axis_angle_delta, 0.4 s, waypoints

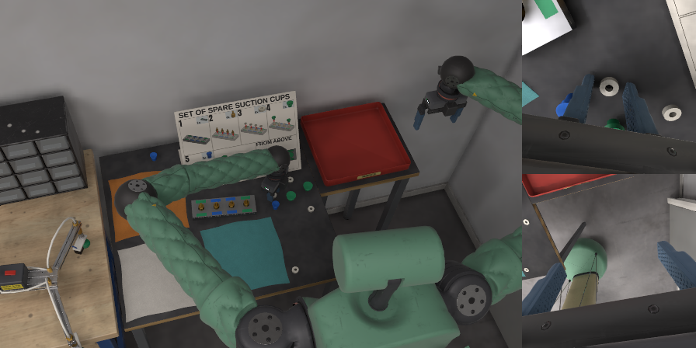R 600 -434 1269, 0 0 -100, 0 -100 0, 110. L 713 14 864, 0 0 -100, 71 -71 0, 36. Base. Camera -329 409 2602, 54 -18 -82, -26 -96 4

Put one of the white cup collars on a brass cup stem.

right rotation: 0.25 0.97 0.03 0.1
left position: 0.0 0.0 0.0; rotation: 0.79 0.56 -0.26 0.1; gripper: 0.0
base: 0.0 0.0 0.0
